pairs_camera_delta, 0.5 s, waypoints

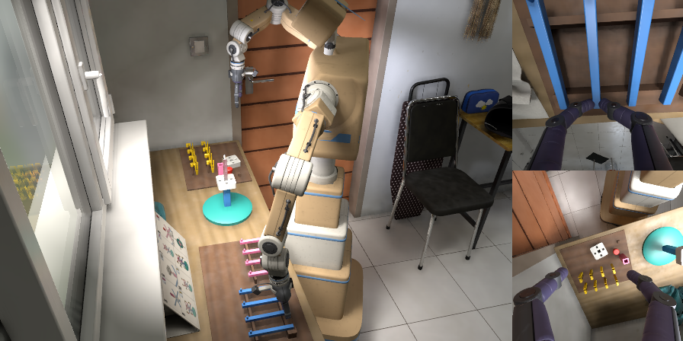R -77 -316 1925, 1 83 56, -9 56 -82, 90, tips 0 -53 146, 0 53 147. L 92 436 1355, 16 80 58, -20 -55 81, 5, tips 0 10 144, 0 -12 146. Base. Camera 1177, -1 -82 -57

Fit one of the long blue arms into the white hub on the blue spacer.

R: position x=+0 y=+0 z=+0 rotation rx=-0.1 ry=+0.0 rz=+0.0 grip=+1 thumb thumb_x=+0 thumb_y=+0 thumb_z=+0 index index_x=+0 index_y=+0 index_z=+0 | L: position x=-2 y=-40 z=-23 grip=-5 thumb thumb_x=+0 thumb_y=-29 thumb_z=-18 index index_x=+0 index_y=+43 index_z=-31 | base forward=+0 left=+0 turn_left=+0.0
